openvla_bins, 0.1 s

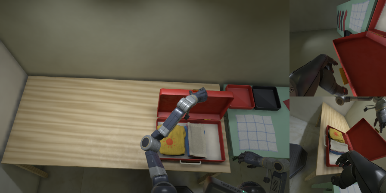R 619 418 1445, -3 46 89, -84 -50 23, 40, tips 15 20 124, 21 74 126, 4 75 126, -13 75 122, -27 76 109. L 340 -26 1477, 3 -46 89, -100 -5 1, 56, tips 15 2 125, 15 -93 127, 6 -44 74, -10 -40 66, -21 -39 60. Base. Camera 2450, 3 -46 -89

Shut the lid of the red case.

128 128 128 128 128 128 106 128 128 128 128 128 128 128 128 128 128 128 128 128 128 128 128 127 131 128 128 128 144 128 128 128 128 128 128 128 129 128 128 128 128 128 128 128 128 128 128
